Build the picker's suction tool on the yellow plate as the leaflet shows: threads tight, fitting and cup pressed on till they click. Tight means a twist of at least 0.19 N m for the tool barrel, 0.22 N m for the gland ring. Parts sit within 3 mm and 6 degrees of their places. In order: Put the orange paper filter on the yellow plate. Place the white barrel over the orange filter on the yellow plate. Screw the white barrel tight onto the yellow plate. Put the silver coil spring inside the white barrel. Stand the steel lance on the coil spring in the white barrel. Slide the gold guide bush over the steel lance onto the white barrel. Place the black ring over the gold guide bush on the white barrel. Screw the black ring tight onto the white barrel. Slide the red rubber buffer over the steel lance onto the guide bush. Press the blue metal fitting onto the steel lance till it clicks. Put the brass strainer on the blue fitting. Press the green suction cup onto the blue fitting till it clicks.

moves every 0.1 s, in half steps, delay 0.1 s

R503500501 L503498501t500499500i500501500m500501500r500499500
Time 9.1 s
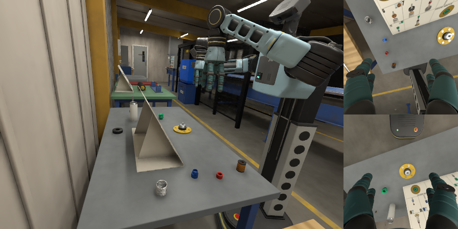C519 R540527487500600500498500400111t519434631i519566631m481566631r481434631e575503548 L536518398500600500502500600112t519566631i519434631m481434631r481566631e590495354

L509508500t500488500i500512500m500512500r500488500
L521522496e520496483
L538544491t500489500i500511500m500511500r500489500e541492467
L557568484500498500500t500489500i500511500m500511500r500489500e564494453
L573590480t500489500i500511500m500511500r500489500
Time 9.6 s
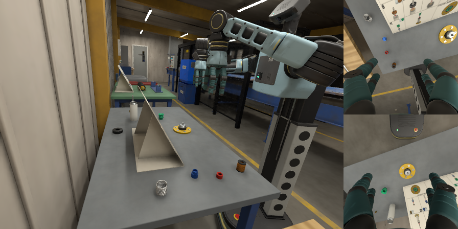C519 R540527487500600500498500400111t519434631i519566631m481566631r481434631e575503548 L541524397500600500502500600089t519552631i519447631m481447631r481553631e596494350

L586608475t500489500i500511500m500511500r500489500
L591616475502498499500t500489500i500511500m500511500r500489500
L594620473t500489500i500511500m500511500r500489500
L594620473t500489500i500511500m500511500r500489500
R502498504 L594620473500498500500t500495500i500511500m500511500r500489500
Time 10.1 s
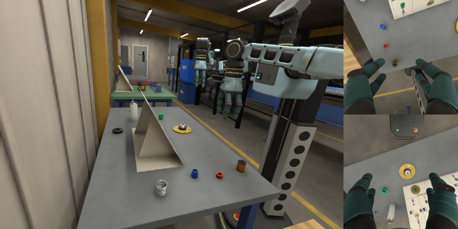C519 R540527487500600500498500400111t519434631i519566631m481566631r481434631e575503548 L557547391500600500501500600056t519535631i519463632m481463632r481537632e615496340

L594620473t500495500i500505500m500505500r500495500
L593622474500498500500t500497500i500505500m500505500r500495500
L587620477t500495499i500506499m500506499r500494499
L579616479500498500500t500488497i500517496m500517496r500483496
L563602483t500499500i500501500m500501500r500499500
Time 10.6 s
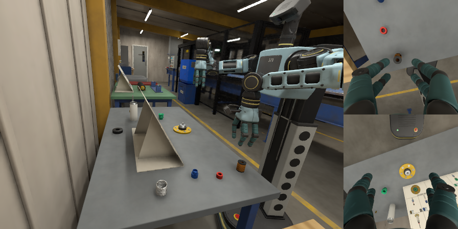C519 R540527487500600500498500400111t519434631i519566631m481566631r481434631e575503548 L574571386500600500500500600037t519527631i519473631m481473631r481527631e630494337

L545584490
L527558495
hold
Lt500501500
L503504501
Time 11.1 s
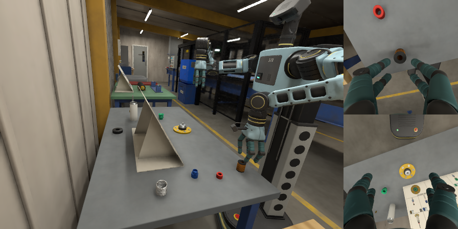C519 R540527487500600500498500400111t519434631i519566631m481566631r481434631e575503548 L580583384500600500499500600041t519528631i519471631m481471631r481529631e631495337

hold
hold
L501498502
hold
hold
L502496504
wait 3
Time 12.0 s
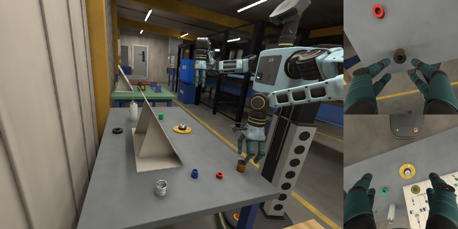C519 R540527487500600500498500400111t519434631i519566631m481566631r481434631e575503548 L580583384500600500499500600042t519529631i519471631m481471631r481529631e631495337

L503506501
L504518500
L504532500
L504540500
L504540500
L503534501500500500500
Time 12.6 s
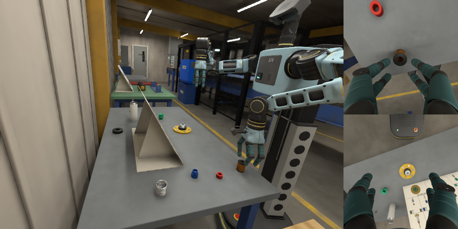C519 R540527487500600500498500400111t519434631i519566631m481566631r481434631e575503548 L580588384500600500499500600042t519529631i519471631m481471631r481529631e629497337

L503522501
hold
hold
hold
hold
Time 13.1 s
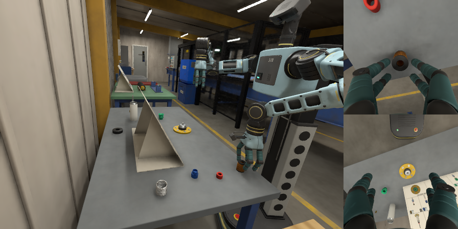C519 R540527487500600500498500400111t519434631i519566631m481566631r481434631e575503548 L580592384500600500499500600042t519529631i519471631m481471631r481529631e628498338

hold
Lt500494500i500507500m500507500r500493500
Lt500488500i500513500m500513500r500487500
Lt500488500
Lt500488500i500513500m500513500r500487500
Lt500498498i500505497m500503498r500497498
Lt500495497i500512495m500506497r500494497
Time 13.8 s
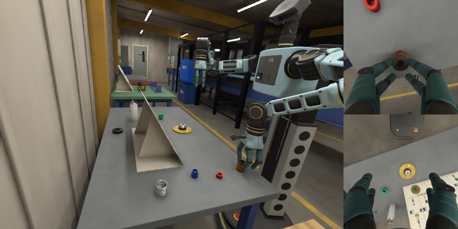C519 R540527487500600500498500400111t519434631i519566631m481566631r481434631e575503548 L580592384500600500499500600026t519520632i519478633m481485632r481515631e628498338

Lt500492496i500517493m500508495r500492495
Li500515494
Lt500488497i500517495m500508497r500492497
hold
Lm500503499r500497499
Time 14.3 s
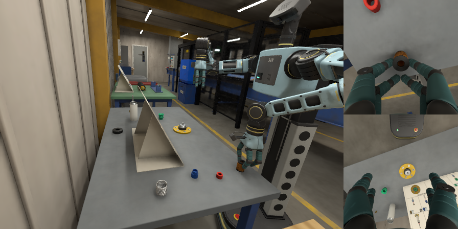C519 R540527487500600500498500400111t519434631i519566631m481566631r481434631e575503548 L580592384500600500499500600025t519520631i519479631m481493627r481507627e628498338

hold
hold
R512498519e508488523 L501480502
R525494539e517480545 L501460506500502500500
R543490570e534466579 L500436525500514500500
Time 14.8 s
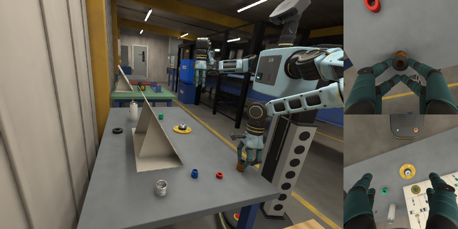C519 R541527489500600500498500400111t519434631i519566631m481566631r481434631e576502551 L580590384500600500499500600025t519520631i519479632m481493627r481507627e628497338

R559486596500502500500e556452608 L498424553500530500500
R571482619e579436626 L493432590500546500500e456524507
R579482630e599444629 L489448621500556500500e418552520
R583482637499502498500 L488464642500560500500
R586480638 L491474651500562500500
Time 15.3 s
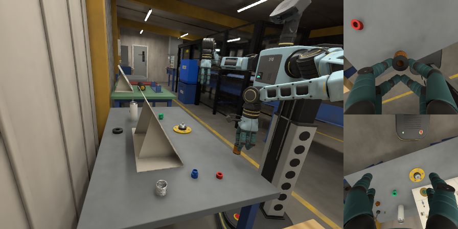C519 R554524511498600500497500400111t519434631i519566631m481566631r481434631e592492574 L579578401500600500528500596025t519520631i519479632m481493627r481507627e619502340

R587480640500502496500 L495478654500564500500
R587480640501504497500 L500480656500564500500
R589480641 L502480650500562500500
R589480641 L505482639501556502500
R588480639 L506484614501546502500
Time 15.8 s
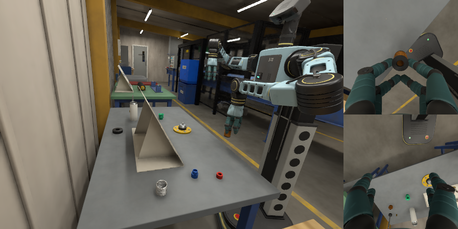C519 R571520538499600499495499400111t519434631i519566631m481566631r481434631e622490590 L578574431500600499565500576025t519520631i519479632m481493627r481507627e594516357

R587480637503502496500 L507488587501536502500
R587480637e663494501 L504494552
R587480637e656494484 L502496526e479500525
R589480636501502497500e651478469
R586480635502504499500e643458455
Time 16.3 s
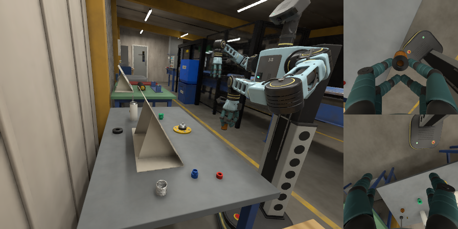C519 R587517566500600499494499400111t519434631i519566631m481566631r481434631e655488590 L579573442500600499576501565025t519519631i519479632m481493627r481507627e585518366

R585478632e631440443
R580478623e605428438
R567480603e578438446
R551484580e549456461
R532490549e526476477
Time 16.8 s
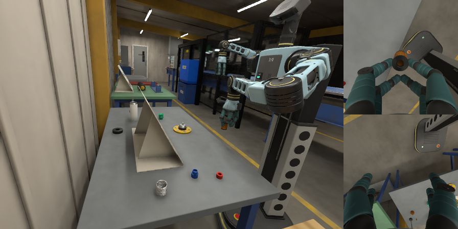C519 R601514588499600499492499400111t519434631i519566631m481566631r481434631e675478580 L579573443500600500576500565025t519519631i519479632m481493627r481507627e585518366

R518494527e511484487
Re504494495
hold
hold
Lt500491497i500518493
hold
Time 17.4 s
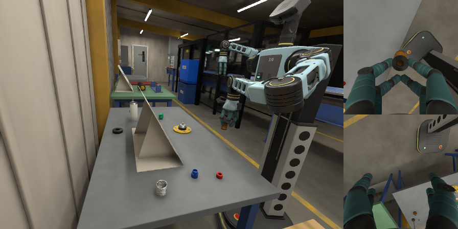C519 R603513592500600500492500400111t519434631i519566631m481566631r481434631e677476579 L578573443500600500576500565025t519520631i519479632m481493627r481507627e585518366

hold
R503496496 L503500496
R504496495 L503502494
hold
hold
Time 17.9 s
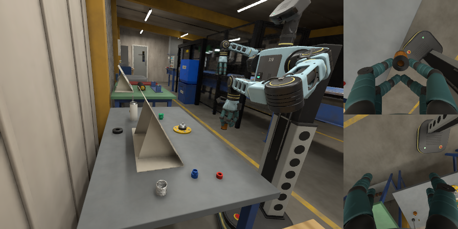C519 R603513592500600500492500400111t519434631i519566631m481566631r481434631e677476578 L579573442500600500576500565025t519520631i519480631m481493627r481507627e586518366

R503498496
hold
hold
B502499501
B509496505
B518491510
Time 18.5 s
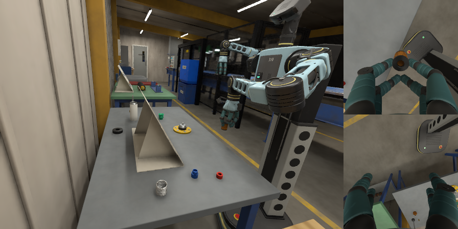C519 R603513592500600500493500400111t519434631i519566631m481566631r481434631e675476579 L578573442500600500576500565025t519520631i519480631m481493627r481507627e585518366

B529487515
B538483520
B546479524
B552476528
B557475530
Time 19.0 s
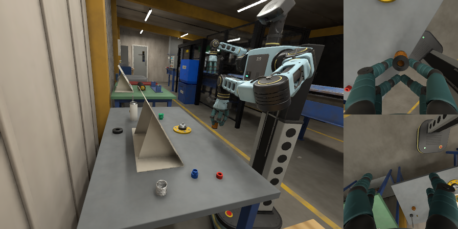C519 R575513597500600500500500400111t519434631i519566631m481566631r481434631e644476591 L561573446500600500571500570025t519520631i519480631m481493627r481507627e571518371

B560474532
B560473532
B559474531
B556475529
B550477527
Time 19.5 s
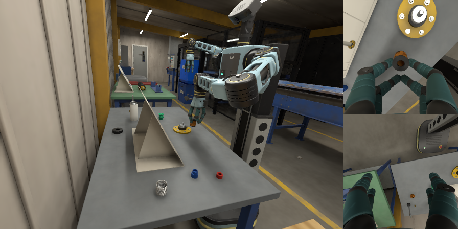C519 R526513601500600500512500401111t519434631i519566631m481566631r481434631e597476602 L531573449500600500562500578025t519520631i519480631m481493627r481507627e551518376

B543480524
L506498499 B536484519
B527488514
B516493508
hold
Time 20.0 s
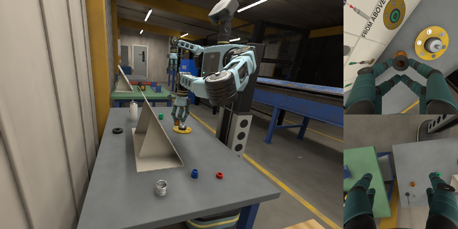C519 R497513600500600500519500402111t519434631i519566631m481566631r481434631e571476606 L512573449500600500556500583025t519520631i519480631m481493627r481507627e539518377

hold
hold
hold
hold
hold
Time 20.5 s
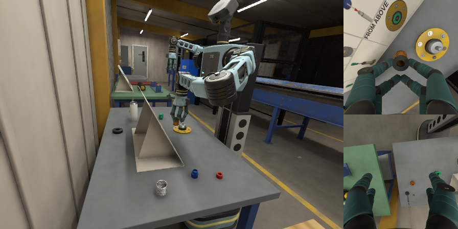C519 R497513600500600500519500402111t519434631i519566631m481566631r481434631e571476607 L513573449500600500556500583025t519520631i519480631m481493627r481507627e539518377

hold
hold
hold
hold
hold
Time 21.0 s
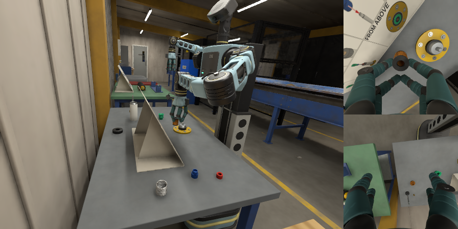C519 R497513600500600500519500402111t519434631i519566631m481566631r481434631e571476606 L512573449500600500556500583024t519520631i519480631m481493627r481507627e539518377

L510496515500506500500
L521490536501514502500
L537484566501526502500
L548482592501536502500
L556490608502544504500
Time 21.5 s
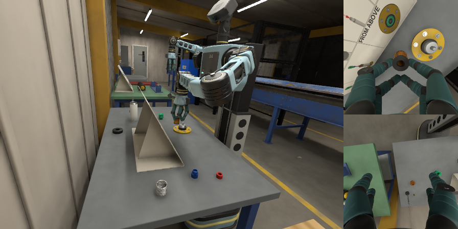C519 R496513600500600500519500402111t519434631i519566631m481566631r481434631e571476606 L516572455499600500563501578024t519520631i519480631m481493627r481507627e533520383

L556502608504546503500
L544522581504540503500
L529536546503532501500
L516532518
L507520505
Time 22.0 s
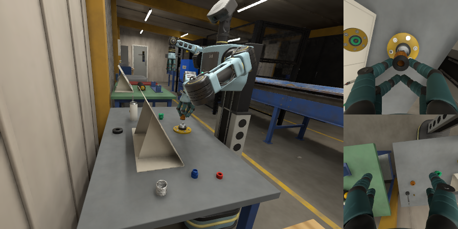C519 R496513600500600500519500402111t519434631i519566631m481566631r481434631e571476607 L524574472498600501581501558024t519520631i519480631m481493627r481507627e526524395

hold
hold
hold
hold
hold
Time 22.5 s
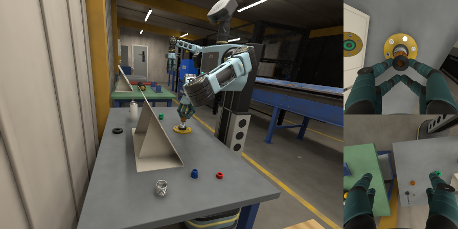C519 R496513600500600500519500402111t519434631i519566631m481566631r481434631e571476607 L524576473498600502583501556024t519520631i519480631m481493627r481507627e526524395

L501504497
L501508497502500499500
L501512497
L501514497
L501514497
L502514499
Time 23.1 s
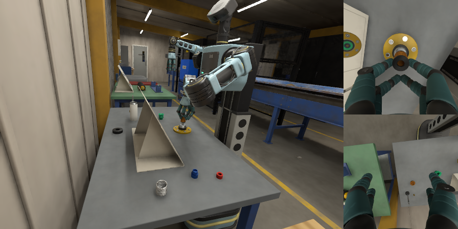C519 R496513600500600500519500402111t519434631i519566631m481566631r481434631e571476607 L524578472499600502583500556024t519520631i519480631m481493627r481507627e527525395

L502512499
L502512499
L502512499
L502514499
L504514498
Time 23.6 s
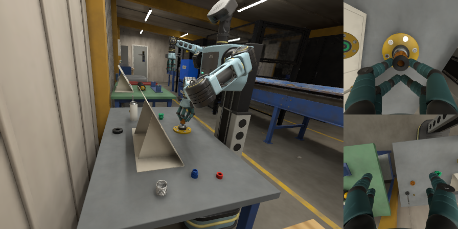C519 R496513600500600500519500402111t519434631i519566631m481566631r481434631e571476607 L524581472499600502583500556024t519520631i519480631m481493627r481507627e527526395

L504514498
hold
hold
hold
R493504483500486500500t500506500i500494500m500494500r500506500 Lt500492498i500513496m500501500r500499500
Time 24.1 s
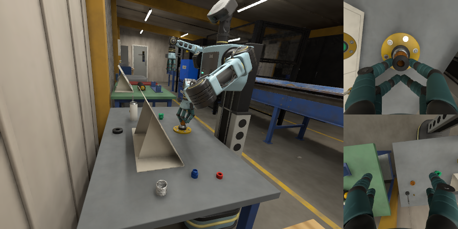C519 R496513600500600500519500402111t519434631i519566631m481566631r481434631e571476607 L524583472499600502583500556024t519520631i519480631m481493627r481507627e528526395

R482512466500468500500t500512500i500488500m500488500r500512500 Lt500497499i500504499
R463526438500442500500t500512500 Lt500501500i500499500m500499500r500501500
R447536415500418500500t500511500i500489500m500489500r500511500 L501498497t500503500i500497500m500497500r500503500
R432544396500398500500t500511500i500489500m500489500r500511500 L501480497t500505500i500495500m500495500r500505500
R426550385501386502500t500511500i500489500m500489500r500511500e382532521 L499458494t500509500i500491500m500485503r500515503
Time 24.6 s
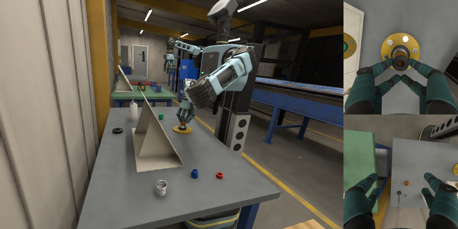C519 R490517590500600500550500413088t519448631i519553631m481553631r481447631e560478610 L524583472499600502583500556029t519522631i519477631m481492627r481509627e528526394

R422554376498380501500t500511500i500489500m500489500r500511500e365544514 L493426479502490499500t500506500i500495500m500484503r500516503
R423554373498378501500t500509500i500489500m500489500r500511500e357550502 L487404457499478498500t500503500m500485503r500514503
R422554372498378501500t500504500i500496500m500496500r500504500e350558488 L475398425499466498500r500509502
R421554370499376503500t500503500i500496500m500496500r500504500 L465402394499458498500t500499500m500495501r500505501
R421556370499376503500t500503499i500496499m500496499r500504499 L460412372499454498500
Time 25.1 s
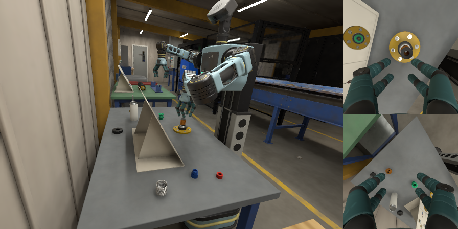C519 R474528567501600500597499477062t519461631i519540632m481540632r481460632e531488610 L521567465499600503576499565041t519529631i519471631m481474631r481525631e530518386

R421556370499376503500t500510498i500485498m500485498r500515498 L458418359499452498500m500498500r500502500
R422556372498376501500t500504499i500494499m500494499r500506499 L464422354499452498500
R422556372498376501500t500498500i500501500m500501500r500499500 L471424350497452499500m500499500
R422558372499376503500e390558406 L487426349497454499500
R420558373497376504500t500496501e399544397 L502426348497452499500
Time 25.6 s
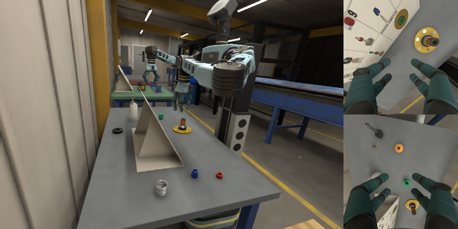C519 R457539542502600500582499558051t519466630i519533631m481533631r481467631e504502596 L513551438499600503551498586041t519528631i519471631m481472631r481528631e550506367

R421560374497376504500 L521426347497452499500
R423562378499378503500 L536428348497452499500
R428566384500382504500i500501500m500501500 L554430352498452496500
R435568396500388504500 L568432358498452496500
R451566424498408505500 L581434365496452497500
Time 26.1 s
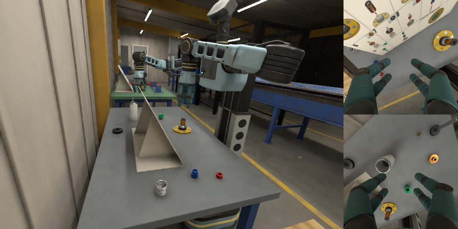C519 R442552518502600500513500599057t519463631i519537631m481536631r481464631e489508574 L518538408499600502521498598041t519528631i519471631m481472631r481528631e581493360

R469558453497430504500 L590436370497454499500
R485540476499456503500 L597438375497454499500
R494522492 L601438377499452498500e637466564
R497510499499490503500 L604438380498452496500e615482564
L604440380499452498500e599480568
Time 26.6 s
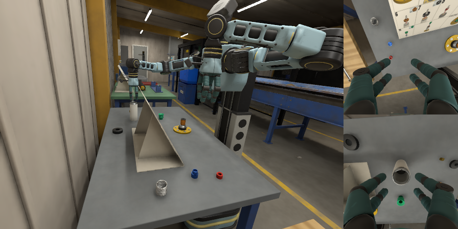C519 R436561510501600500474500596057t519463631i519537631m481537631r481464631e486510567 L535525382499600501489499599041t519528631i519471631m481472631r481528631e612484371

L604444383499454498500e583460572
L598446390498456496500e565446568
L583454409496464497500
L563462431496472497500
L541476458
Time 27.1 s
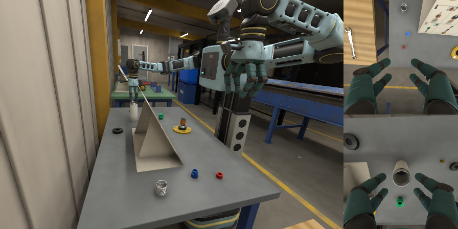C519 R436561510500600500473500596057t519463631i519537631m481537631r481464631e486510567 L553515361499600501461499592041t519528631i519471631m481472631r481528631e625477382

L523488479497490499500
hold
hold
L503498501
hold
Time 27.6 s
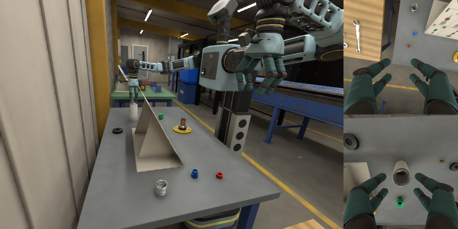C519 R436561510500600500473500596057t519463631i519537631m481537631r481464631e486510567 L556513356500600500456500590041t519528631i519471631m481472631r481528631e626476384

hold
hold
R502498504
R500500504 L500498504
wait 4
R504512503
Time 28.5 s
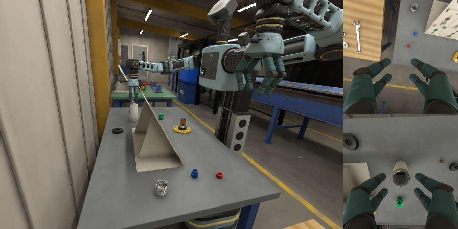C519 R436561510500600500473500596057t519463631i519537631m481537631r481464631e486510568 L556513357500600500456500590041t519528631i519471631m481472631r481528631e626476384

R504528503
R504550503
R502566504
R502566504
R501558502
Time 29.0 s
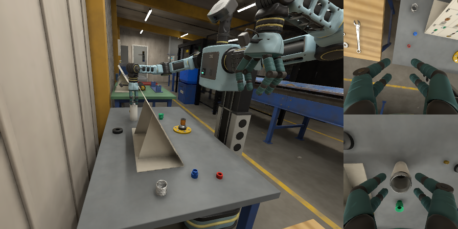C519 R436570510501600500473500596057t519463631i519537631m481537631r481464631e487514567 L556513357500600500456500590041t519528631i519471631m481472631r481528631e626476384

R503538501
hold
hold
hold
hold
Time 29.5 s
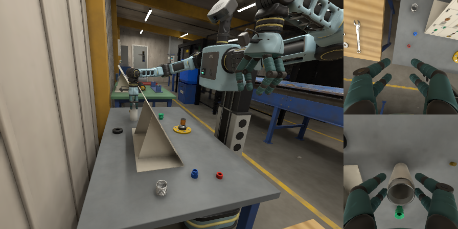C519 R436575510500600500473500596057t519463631i519537631m481537631r481464631e488515567 L556513357500600500456500590041t519528631i519471631m481472631r481528631e626476384

Rt500506500i500494500m500494500r500506500
Rt500512500i500488500m500488500r500512500
Rt500512500i500488500m500488500r500512500
Rt500512500i500488500m500488500r500512500
Rt500513500i500491500m500488500r500512500
Rt500503499i500496499m500496499r500503499
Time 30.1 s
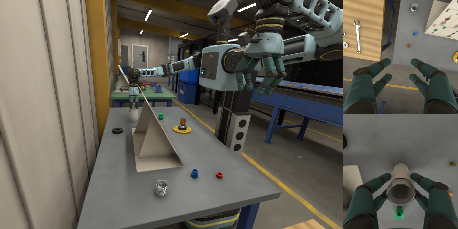C519 R436575510500600500473500596036t519474632i519527631m481526631r481475631e488515567 L556513357500600500456500590041t519528631i519471631m481472631r481528631e626476384

Rt500508497i500486496m500486496r500512496
Rt500514494i500476491m500477491r500520492
Ri500477492
Rt500511496i500482494m500483494r500516495
R501498502i500483495
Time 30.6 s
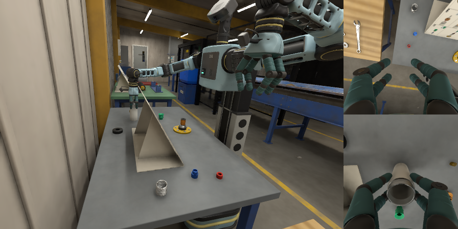C519 R436575510500600500473500596034t519476631i519526631m481525631r481476631e488515567 L556513357500600500456500590041t519528631i519471631m481472631r481528631e626476384

hold
Rt499511497
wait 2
R504478503
R507456501500494500500
R525428496500464500500
R549412490500426500500
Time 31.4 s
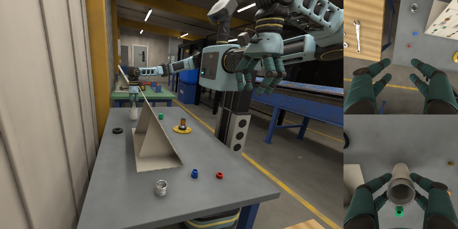C519 R437570510500600500468500595034t519475631i519526631m481525631r481476631e487513568 L556513357500600500456500590041t519528631i519471631m481472631r481528631e626476384

R584412479498392501500t500513497i500480494m500480494r500518494
R613424470500372500500t500514496i500478493m500478493r500520493
R634438464500362500500t500516495i500475491m500476491r500523491
R645450458500358500500t499516495
R647456453501356497500
